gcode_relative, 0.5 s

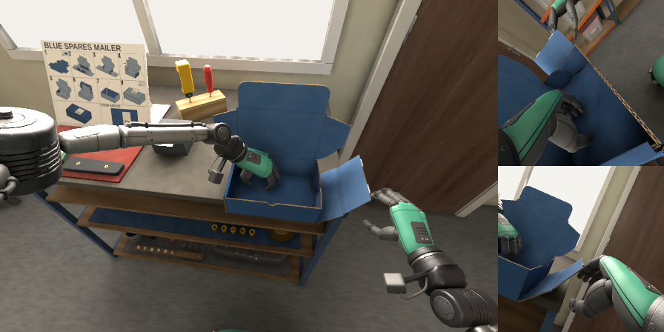R 440 -226 840, 63 30 -72, 76 -4 65, 42, tips 15 18 124, 21 75 125, 4 75 125, -12 76 122, -27 78 109. L 532 47 779, 14 0 -99, 0 100 0, 42, tips 15 -18 125, 21 -75 126, 4 -75 125, -13 -76 122, -27 -78 109. Base. Head 8 41. Camera 129 12 1306, 67 10 -74, 14 -99 -2

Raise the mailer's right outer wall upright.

T1 G91 G1 X1.3 Y40.7 Z37.7 A1.1 B14.0 C12.4 S42.5
T1 M100 (index) -0.2 0.2 1.0
T2 G91 G1 X0.0 Y0.0 Z0.0 A0.0 B0.0 C0.0 S43.4
T2 M100 (index) 1.4 -0.5 -0.8
